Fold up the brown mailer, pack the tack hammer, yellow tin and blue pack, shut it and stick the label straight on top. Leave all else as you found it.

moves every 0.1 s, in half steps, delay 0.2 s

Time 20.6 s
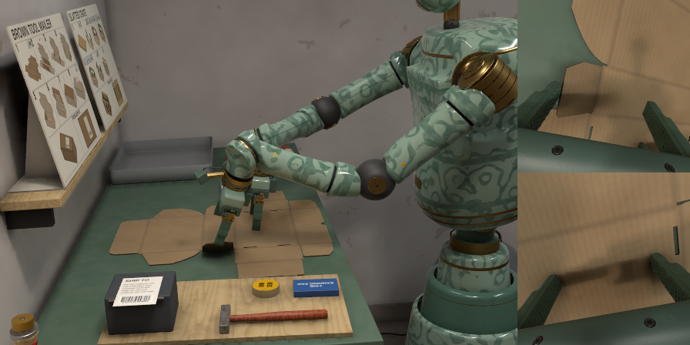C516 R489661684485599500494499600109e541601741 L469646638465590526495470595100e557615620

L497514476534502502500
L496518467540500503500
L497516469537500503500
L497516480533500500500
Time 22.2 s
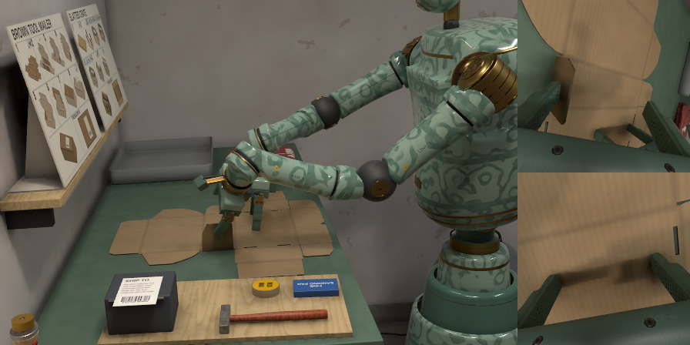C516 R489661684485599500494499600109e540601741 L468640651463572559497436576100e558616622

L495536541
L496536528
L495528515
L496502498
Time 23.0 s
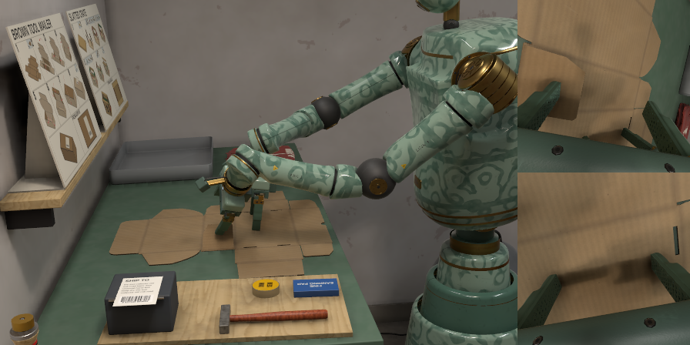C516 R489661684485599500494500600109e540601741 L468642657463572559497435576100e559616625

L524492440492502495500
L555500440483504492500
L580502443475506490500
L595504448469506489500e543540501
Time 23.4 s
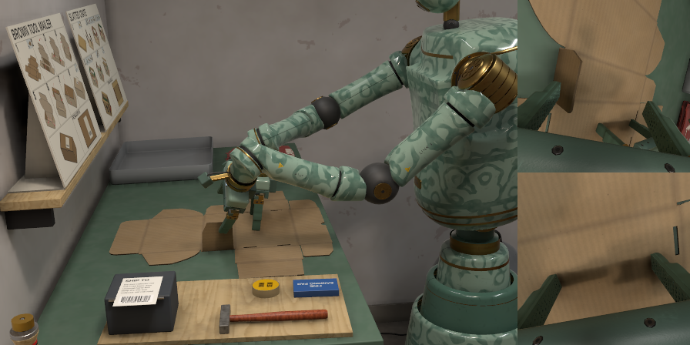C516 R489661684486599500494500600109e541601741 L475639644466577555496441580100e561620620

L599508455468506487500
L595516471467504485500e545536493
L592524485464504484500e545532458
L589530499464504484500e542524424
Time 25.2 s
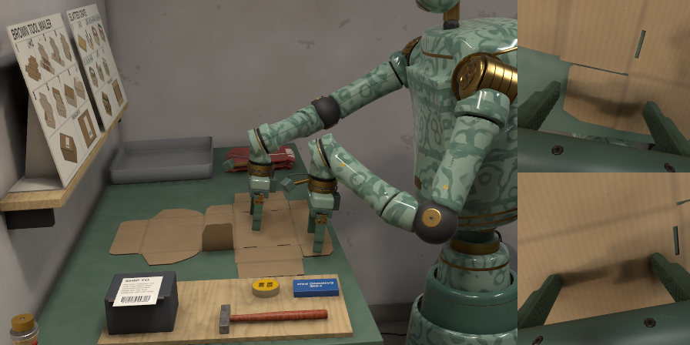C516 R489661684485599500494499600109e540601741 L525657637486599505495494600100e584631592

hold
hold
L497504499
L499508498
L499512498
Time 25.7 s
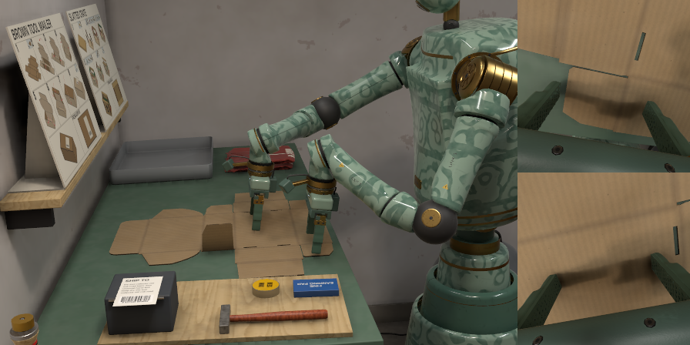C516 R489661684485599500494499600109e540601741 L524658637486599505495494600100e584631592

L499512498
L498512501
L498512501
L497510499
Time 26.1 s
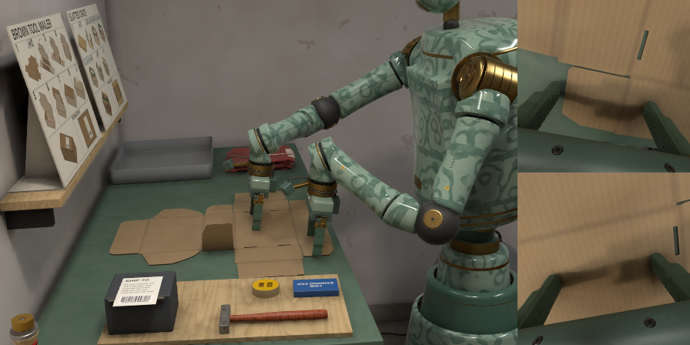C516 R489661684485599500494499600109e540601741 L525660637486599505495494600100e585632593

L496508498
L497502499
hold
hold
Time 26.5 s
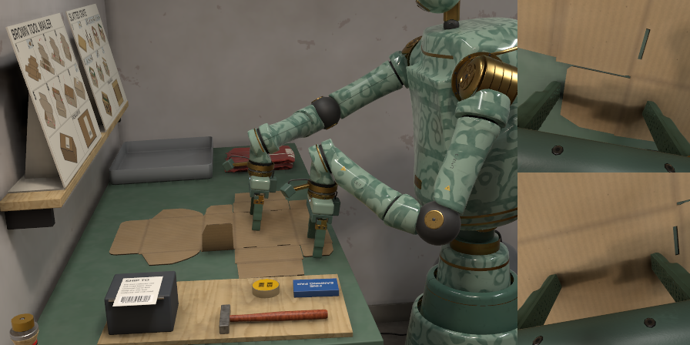C516 R489661684485599500494499600109e540601741 L525660637486599504495495600100e586632593

L496502498
hold
hold
L497502502
L497502507
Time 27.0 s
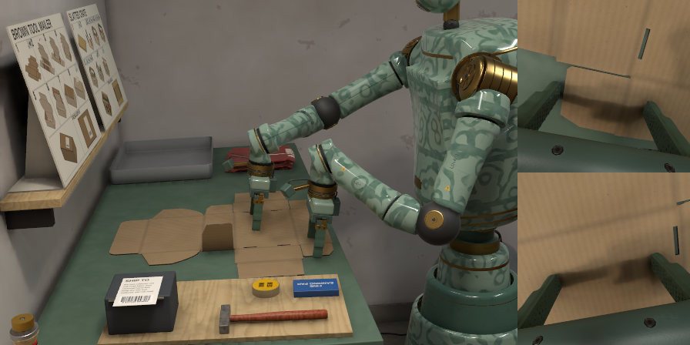C516 R489661684485599500494499600109e540601741 L525660637486599505495495600100e586632593

L495502508
L495502508500500500500
hold
hold
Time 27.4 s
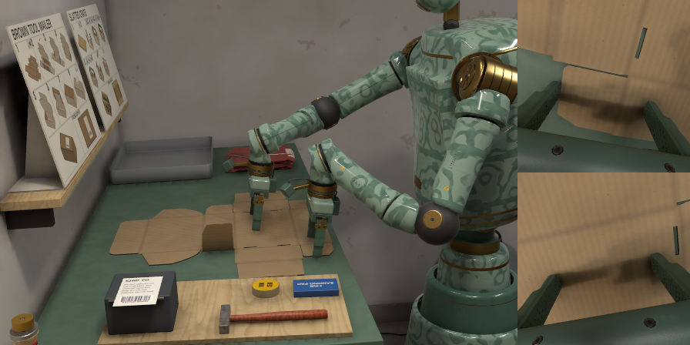C516 R489661684485599500494499600109e540601741 L525660638486599504495495600101e585632593

L495484508507502500500
L496468509514502500500
L496460512522502501500
L497460514526502500500
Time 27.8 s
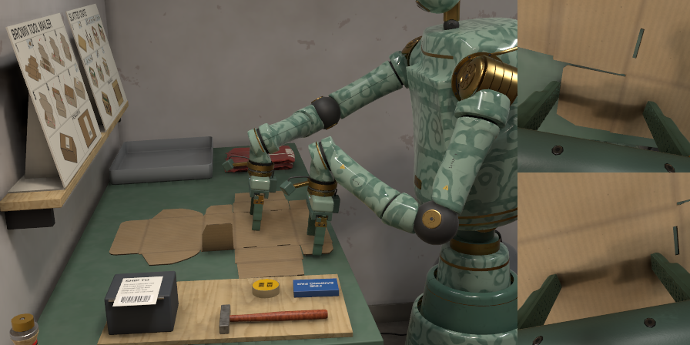C516 R489661684485599500494499600109e540601741 L525657638486599508495491600101e584631592

L496460517530502503500
L494462518530502503500e511506498
L495478515520500502500
hold
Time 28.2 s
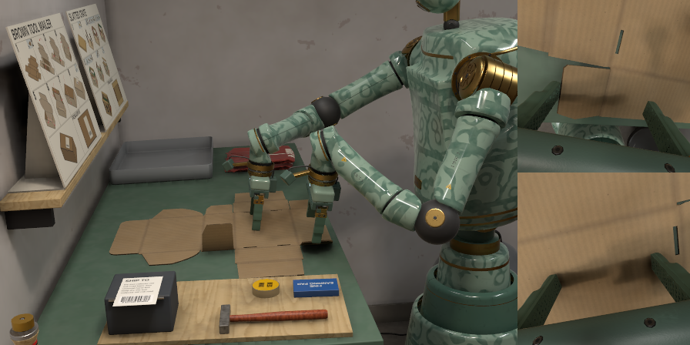C516 R489661684485599500494499600109e540601741 L525648640485595526496473596101e585630589

L496502505
L496504505504502500500
L496504505
hold
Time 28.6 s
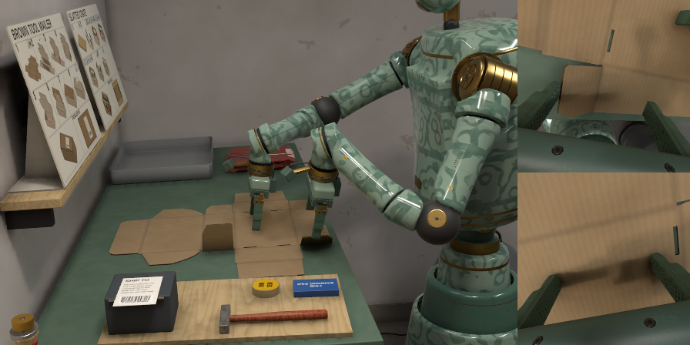C516 R489661684485599500494499600109e540601741 L525646641484595528495471595101e585630589

L495504503504500500500
L496508490519500500500
L498514478533502500500
L498516471539502502500
L498516471537500503500e555522508
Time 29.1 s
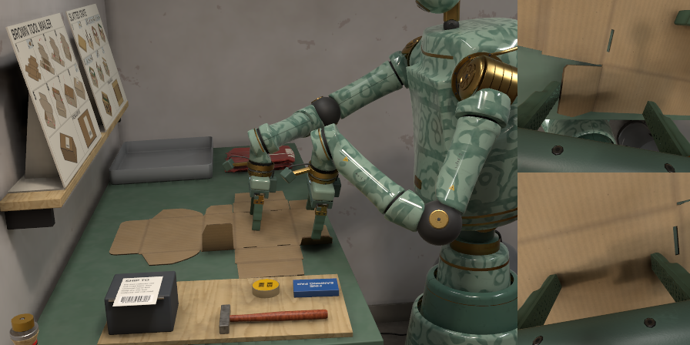C516 R489661684485599500494499600109e540601741 L525647639485592536495463593100e590632589

L499518479533498503500e546520516
L497516492527500502500e533516519
L495512508516500499500
L495504522
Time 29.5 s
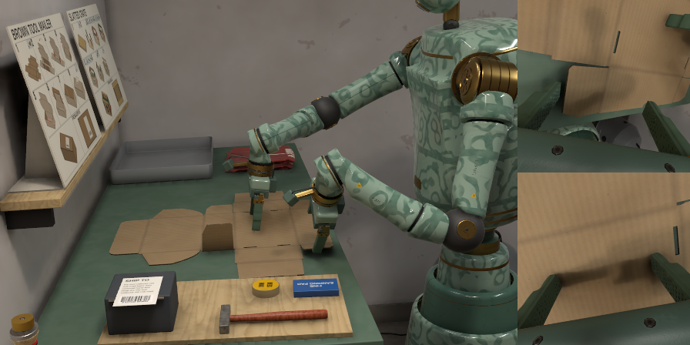C516 R489661684485599500494500600109e540601741 L525650634483579559497440580100e600636591

L495486529500500500500
L495468529
L495462534
L494464536e474496507
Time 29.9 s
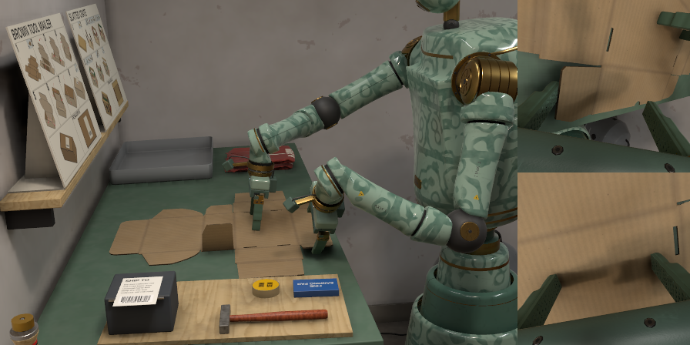C516 R489661684485599500494499600109e540601741 L525648639483576563497436577100e598636592

L495472545e474500519
L493478554e475500525
L493492556e482504535
L493506556
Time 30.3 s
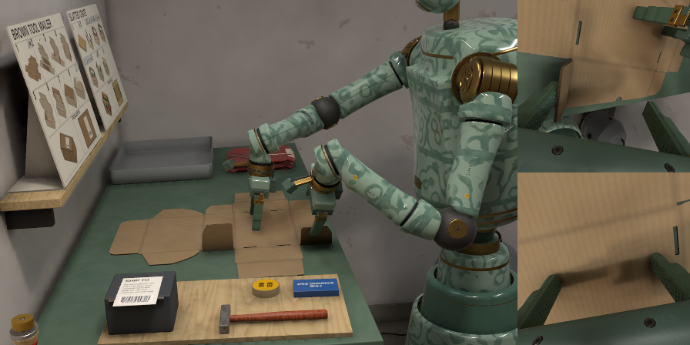C516 R489661684485599500494499600109e540601741 L524641648483576562497436577100e592635595

L493522554
L492532547
L495534534
L497528518500500500497
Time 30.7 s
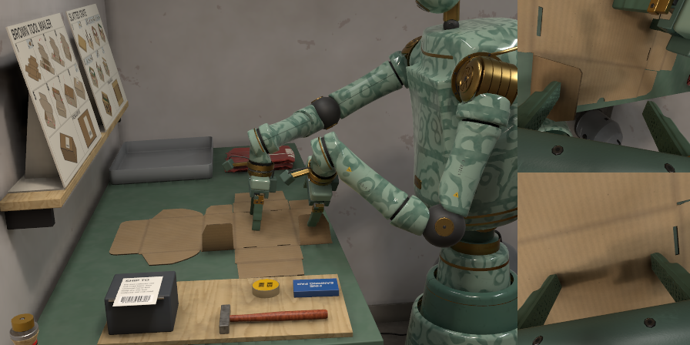C516 R489661684485599500494499600109e540601741 L524643660483576562497436577100e591637604

L496514505493498500497e500502514
L495500496483498499489e482494504
L498494485473500498500
L499496475467500497483
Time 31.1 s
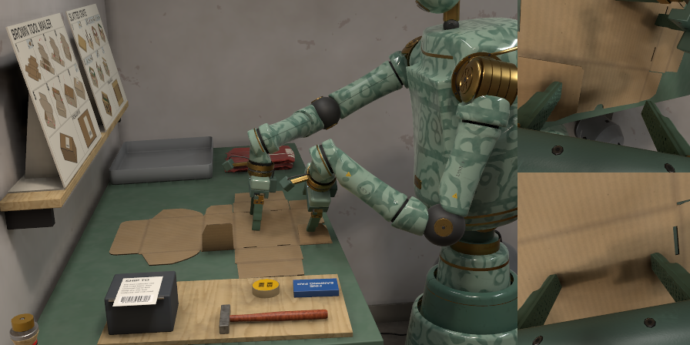C516 R489661684485599500494499600109e540601741 L523647664483579559497440580086e591638607

L498498466465500496500
L498500459465500496482
L497504454465500496500
L500508451466500498486
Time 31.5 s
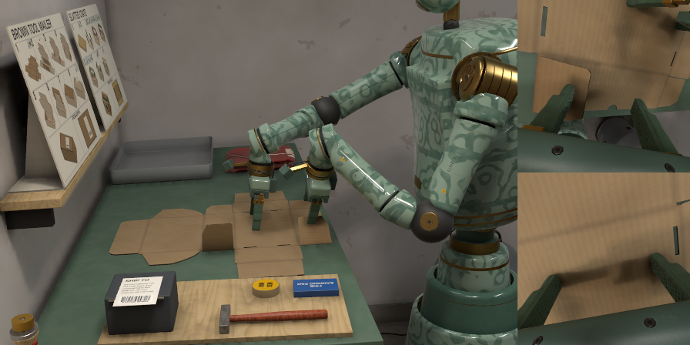C516 R489661684485599500494499600109e540601741 L524646658484591537496462592055e582632601

L509512454468500498500e474466450
L520514460471500499487e477462444
L529518463473500498500e481462446
L529518468477500498500e484466456
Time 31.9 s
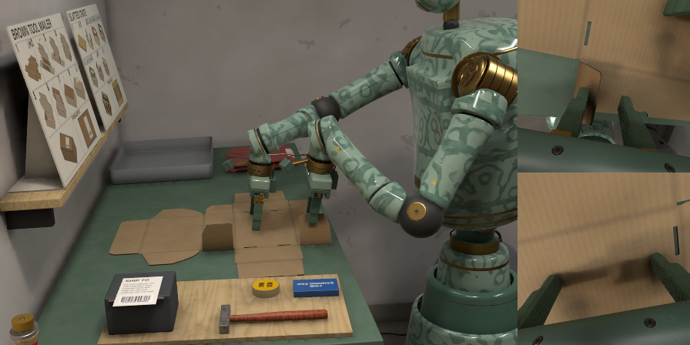C516 R489661684485599500494499600109e540601741 L526647648485598513495486599025e576625591

L517512478486500497500e490478473
hold
hold
L497502499
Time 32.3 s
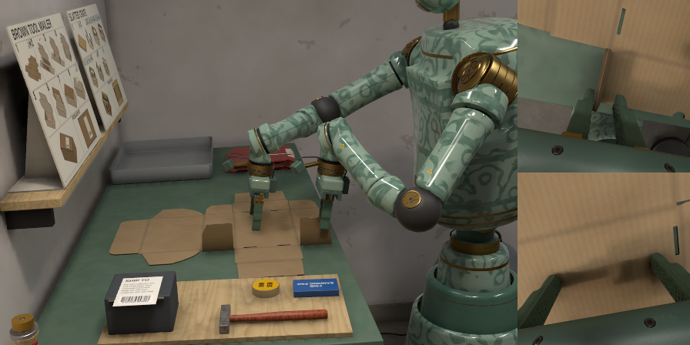C516 R489661684485599500494499600109e540601741 L531650643485599499495500600024e574620584

L497502499502500499496
hold
L497502499500500500496
L497502499500500500496
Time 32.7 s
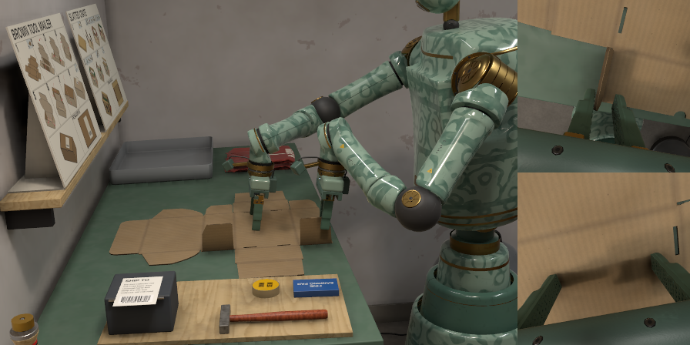C516 R489661684485599500494499600109e540601741 L531650643486599499495500600020e574621584

L494502499499500498496
L494502499499500498496
L497502499500500500496
L497502499502500499497
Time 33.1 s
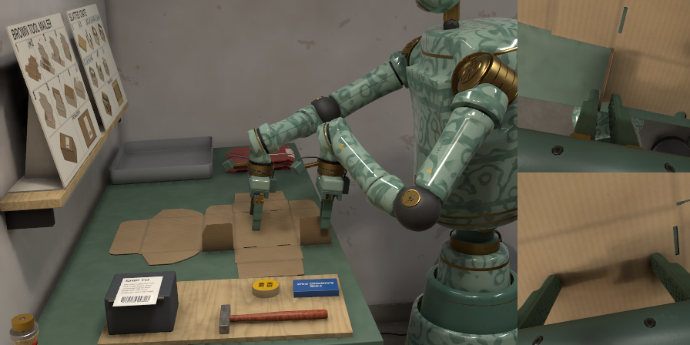C516 R489661684485599500494499600109e540601741 L531650643486599499495501600012e573620585

L496502498502500499497
hold
L497502499500500500497
hold
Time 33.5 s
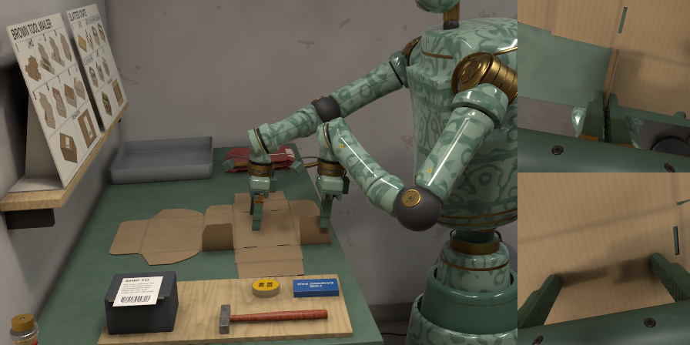C516 R489661684485599500494499600109e540601741 L531650643486599499495500600004e574620584

L494500499
L486490500500502493500e475476497
L472480501500502488500e454454494
L462474500500500486506
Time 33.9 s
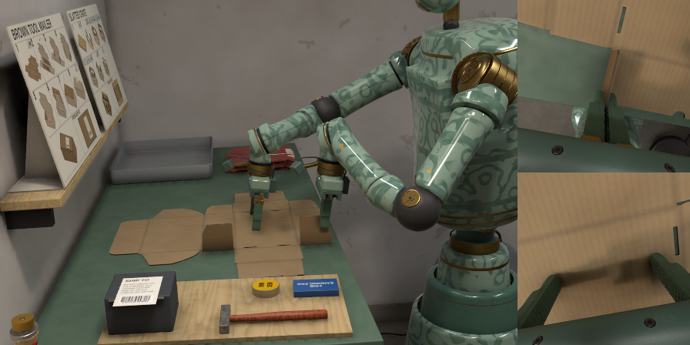C516 R489661684485599500494499600109e540601741 L531650643489599500496500600002e571618584

L455470500503500489500
L452474502504500491500
L452478502503500489500e462460512
L449484501504498488500
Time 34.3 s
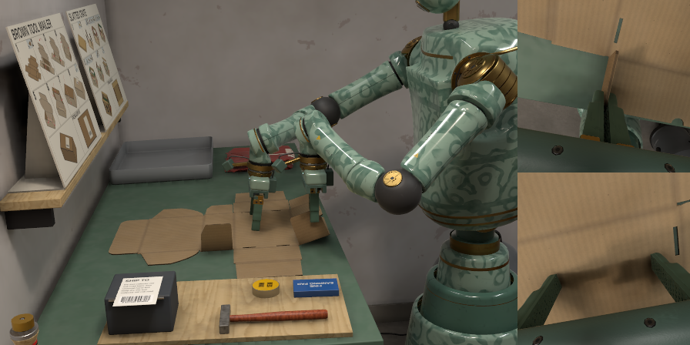C516 R489661684485599500495499600109e540601741 L524645642502600499496501600003e562609585

L446488501504498488500
L446496501501498487500
L447502502501498487500
L449508501503498489500
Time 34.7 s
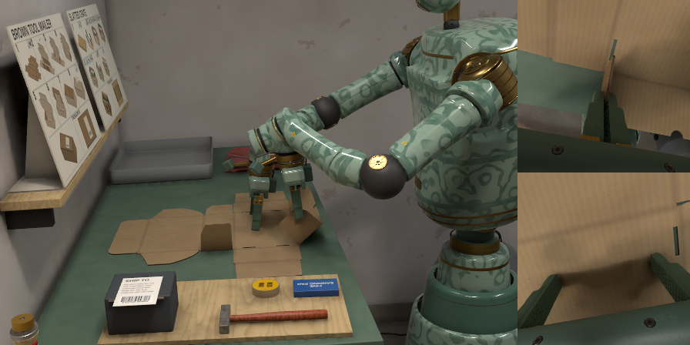C516 R489661684485599500495499600109e540601741 L514643642514599499496501600003e555603590

L451512500503498489500
L452518502503498489500
L454524503502498492500
L463522502501498497500
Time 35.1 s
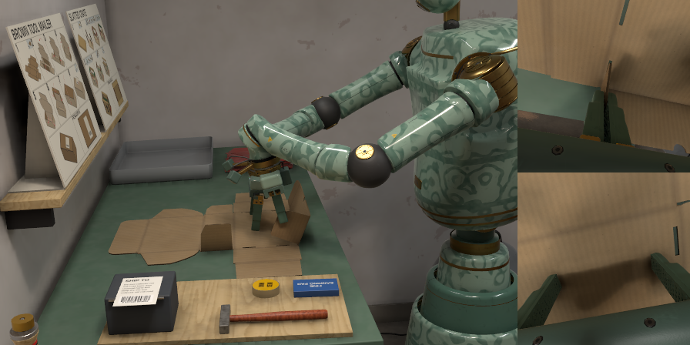C516 R489661684485599500495499600109e540601741 L507646642525597500496501600003e551600597

L472518501e499508529
L485508502
L499496503
L514484503501498509500
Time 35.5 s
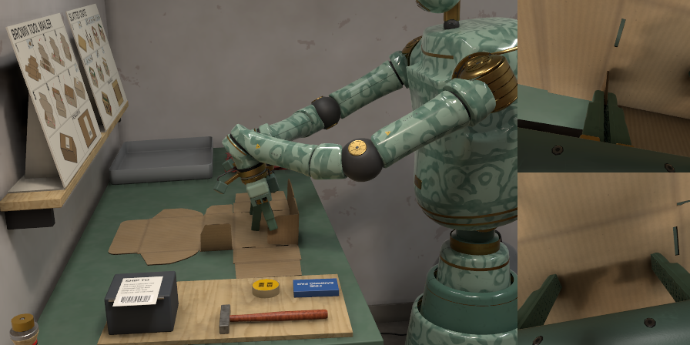C516 R489661684485599500495499600109e541601741 L501649642529596501496500600003e549600606

L527474502501498509500
L535474504501498509500e510490444
L536480506500498512500
L539484506500498512500
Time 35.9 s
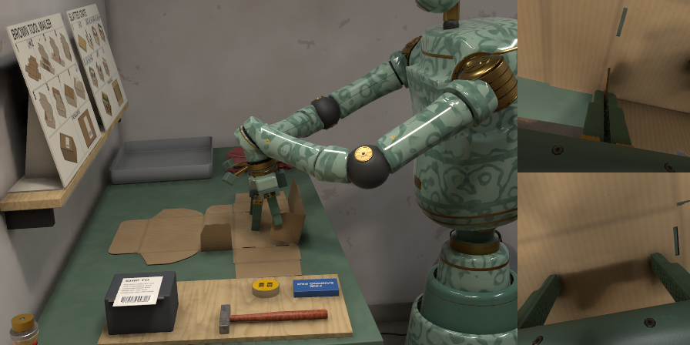C516 R489661684485599500495500600109e540601741 L507645642519598500496501600003e551601596

L539488506501498509500
L525494506502498503500
hold
hold
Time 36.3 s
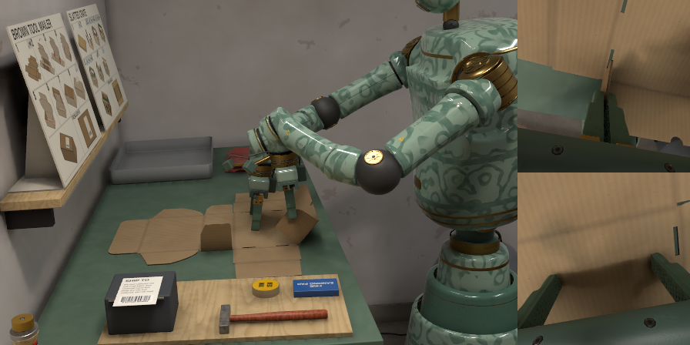C516 R489661684485599500495500600109e540601741 L514643642510600500496501600003e555602588

hold
L497502499500500500500
hold
hold
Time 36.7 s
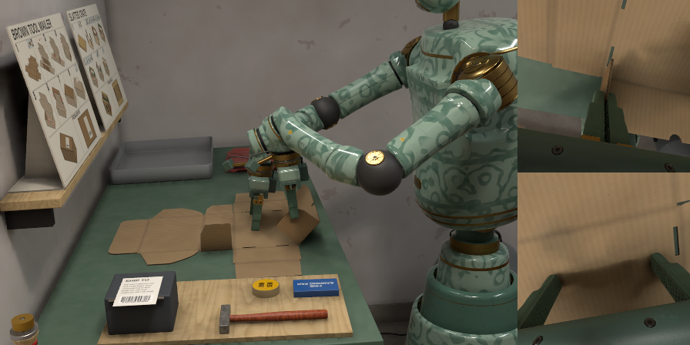C516 R489661684485599500495500600109e540601741 L514643642510600500497501600002e555602588

hold
L497502499500500500524
L496494500502498499525
R505534504509500499500 L494456501502500496500
R505528504 L490424504502504499506
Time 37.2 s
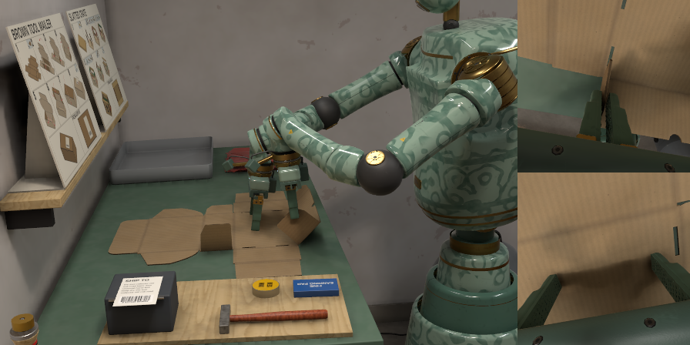C516 R489661684485599500495500600109e540601741 L514643642509600500497501600023e555602588

R504494507508500497500 L485438510504518502500
R507454515505500497496 L482474513505530504506e490498518
R511428536494500494500 L483496518505534504500e498516523
R522430562482498490497 L486506518506536506506e499512517
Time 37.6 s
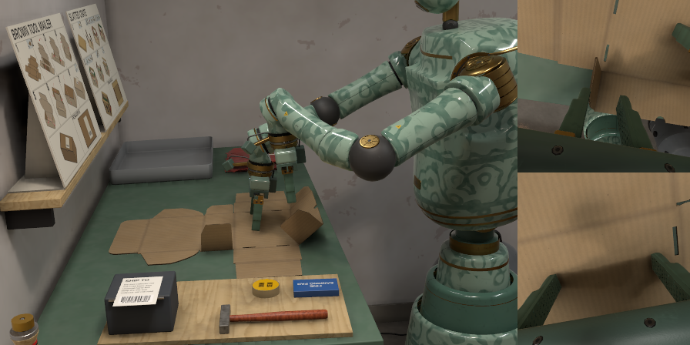C516 R489660685486599501495499600110e540601741 L512631643509600501502499600033e551593587

R525438578475498487500 L486512518507536507500e502516515
R526444583472498485500 L486516518504536507506e505524520
R529454576472500482500 L485516517504536507500e506528525
R533466571473504479497 L486514516507534507506e506530525
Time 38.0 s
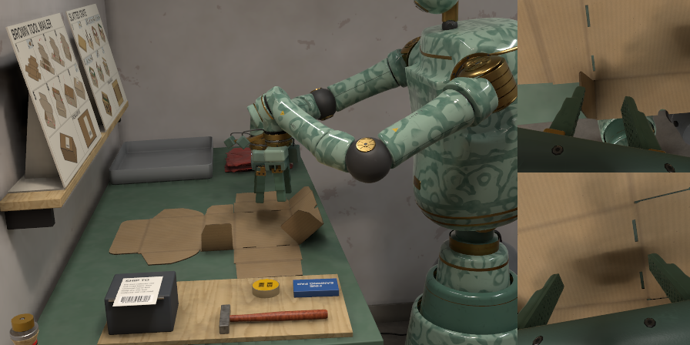C516 R494644698493599486495513599103e543596765 L508632647506600504532494594051e551597593

R533482560475510475500 L486514516507534507500e509530525
R532498548479514473500 L485516517506536506506
R531510538480516472500 L485516517504536507500
R528518530482518471500 L487516517505534508506
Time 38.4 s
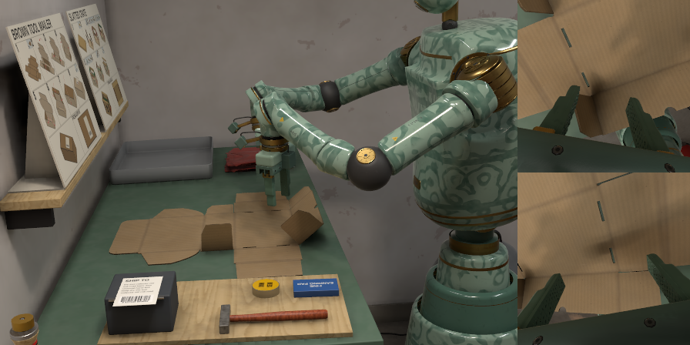C516 R500638712507594467504533594100e550596779 L504635651502600508557492582063e552603599

R529522524485518472500 L487516517507534507500
R528524522486518473500 L487516517506536506506
R527524521486520473500 L487518520504536507500
R526522519488518472500 L488520522504536507505e508522532
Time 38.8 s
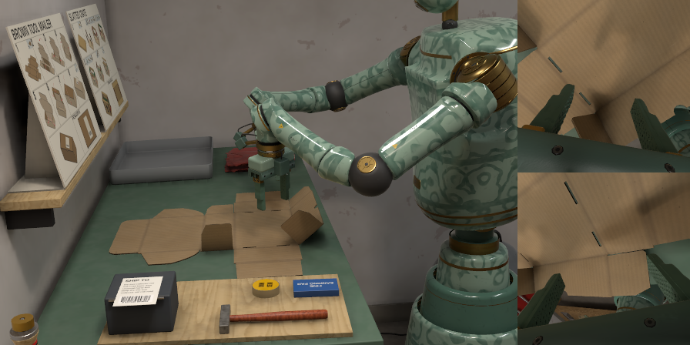C516 R507642719520586454524542588100e556598785 L501639655500599512577492563075e553608604

R516514511492510484500 L490522522504534507500
R507506503497504495500 L492526524504534507505
L493528526503536508500
R500498500 L494534528503536508504
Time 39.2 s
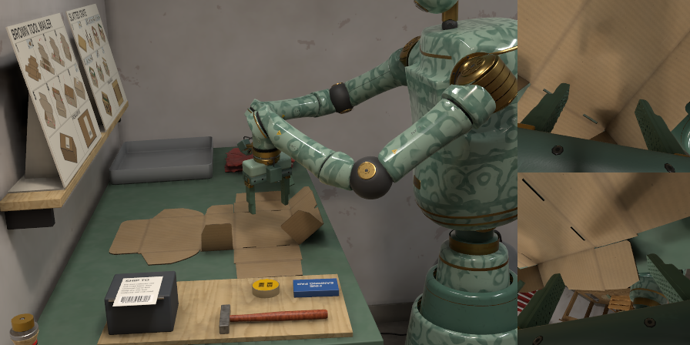C516 R511646722527579444539544581100e559600787 L499644660500599516591494540085e555611611

L497542533501536506500
L497546533500534507500
L500546523499524506500
L501542513499512503500
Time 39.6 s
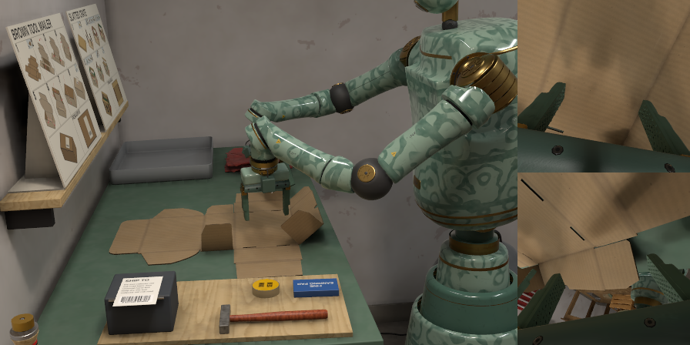C516 R511646722527578444540544581100e559600787 L497652667500598517599498514089e556613617

L500526504501506502500
L500508500
hold
hold
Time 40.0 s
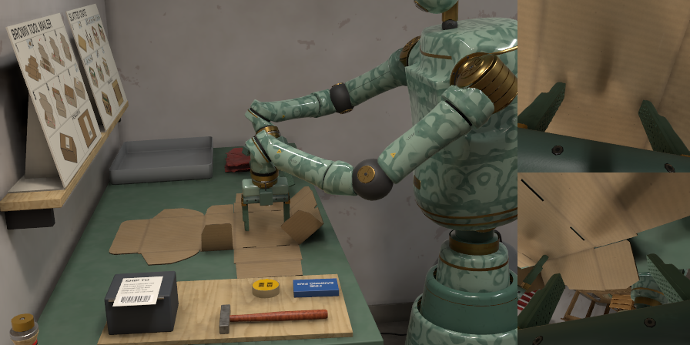C516 R511646722527579444540544581100e559600787 L497660669499598517600500504089e557614619

hold
hold
L503498501
L506496501
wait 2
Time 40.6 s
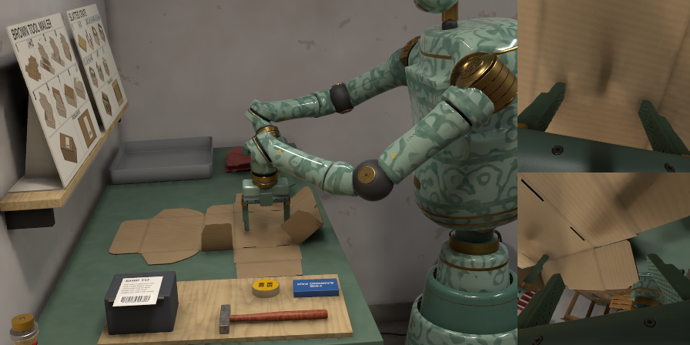C516 R511646722527578444540544581100e559600787 L497659669499598517600500504089e557615619

hold
L502502499
L502508499
L500512500
L501512502
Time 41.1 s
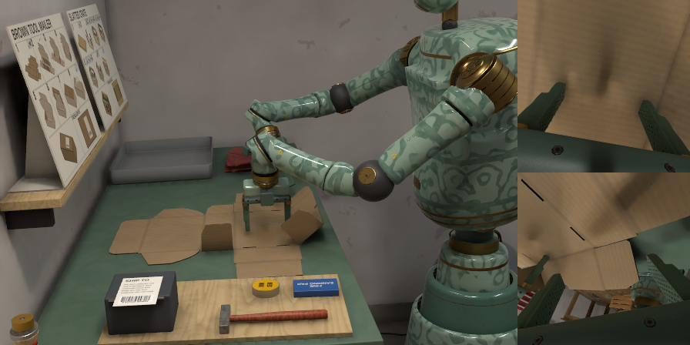C516 R511646722527579444540544581100e559600787 L498660669499598518600500504089e557615618

L500518500
L500522500
hold
hold
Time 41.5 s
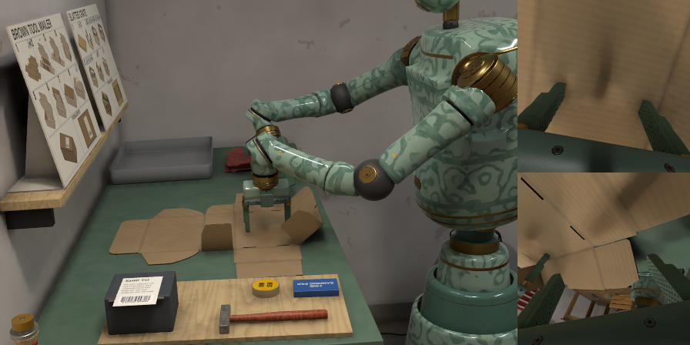C516 R511645722527579444539544581100e559600787 L498660669500598518600500504089e557615619

R508506490498502504500 L500524500
R519510481495504508500 L500526500
R521514480495506508500
R517516478
